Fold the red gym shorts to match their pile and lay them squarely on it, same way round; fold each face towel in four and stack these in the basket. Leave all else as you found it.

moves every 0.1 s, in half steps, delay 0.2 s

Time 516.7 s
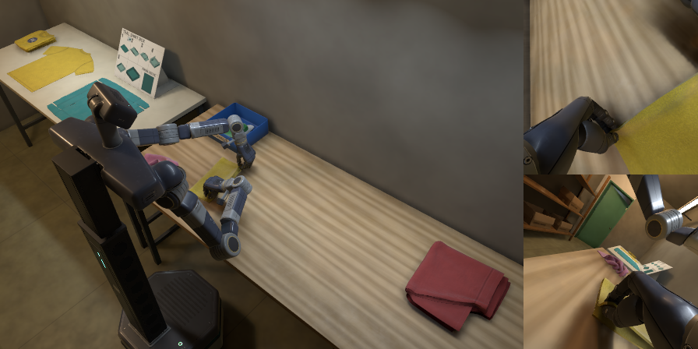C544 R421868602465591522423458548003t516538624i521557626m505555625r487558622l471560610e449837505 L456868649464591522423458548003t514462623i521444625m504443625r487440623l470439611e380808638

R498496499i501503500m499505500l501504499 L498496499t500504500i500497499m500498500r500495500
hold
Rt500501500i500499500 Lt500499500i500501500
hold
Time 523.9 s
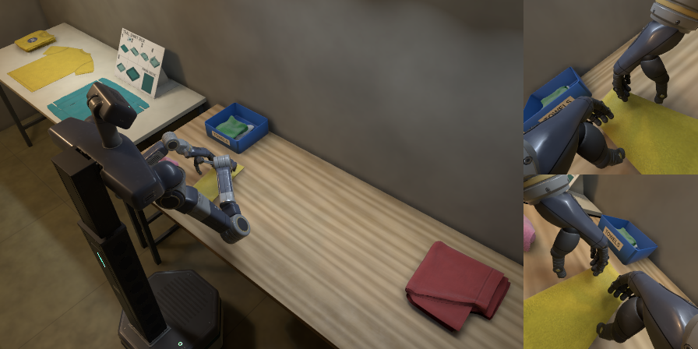C544 R437862626484598507516496599057t515510624i521583625m503583626r487583622l472585609e458833522 L417862638513598487416504446057t515489624i521418626m504417626r487417622l472414609e326851604

R499508497e503498497 L500506496
R501510498500498500500 L501510494500498500500
R501510498500496500500 L501512494500496500500
R501512498 L501514494
R499514497502496501500 L501516494500498500500
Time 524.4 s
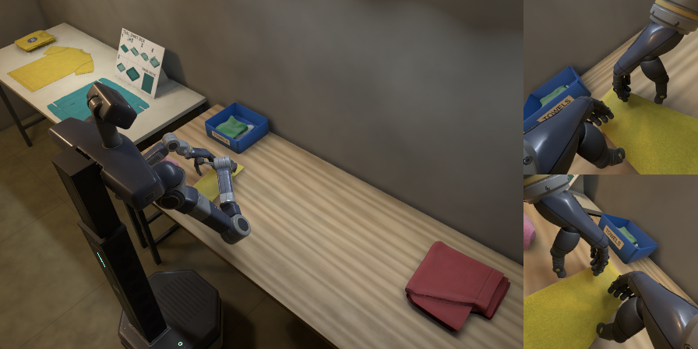C544 R437864625484598506515496599057t515510624i521583625m503583626r487583622l472585609e459832521 L417864638513598488416504445057t515489624i521418626m504417626r487417622l472414609e326851601

R499516497 L500516496501496498500
R499516497500498500500 L499514497
R499514497 L498514499500498500500
R498512499 L498514499
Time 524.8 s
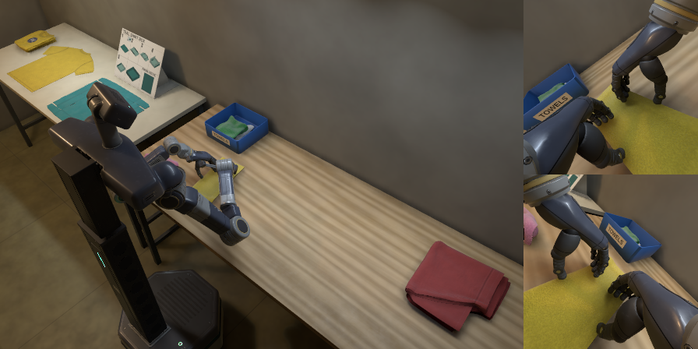C544 R437868625483598507513495599057t515510624i521583625m503583626r487583622l472585609e458833520 L417867637514598488418505443057t515489624i521418626m504417626r487417622l472414609e326852596

R500510500 L498512499
R500510500 L498508499
Rm501501500
hold
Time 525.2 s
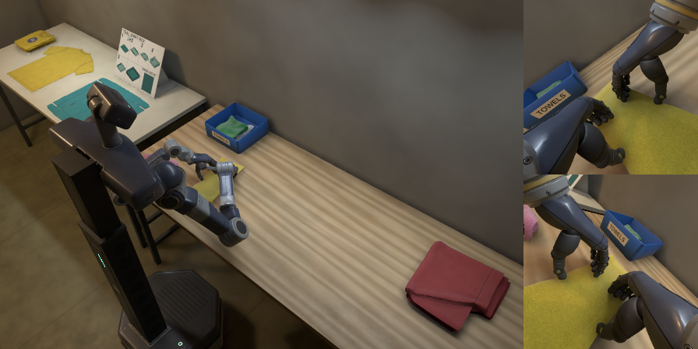C544 R437870625483598507512495599057t515510624i521583625m504582625r487583622l472585609e457834520 L417870637514598488418505443057t515489624i521418626m504417625r487417622l472414609e326852594

R498506499 Lt500501500
hold
Rt499501500
Rm500501500r500501500
Rt499505500i500496500m500496500r500496500l500495500 Lt500496500i500504500m500504500r500504500l500503500
Ri500495500r500495500l500494500 Lt500495500i500505500m500505500r500505500l500504500
Ri500495500m500495500 Li500505500m500505500l500504500
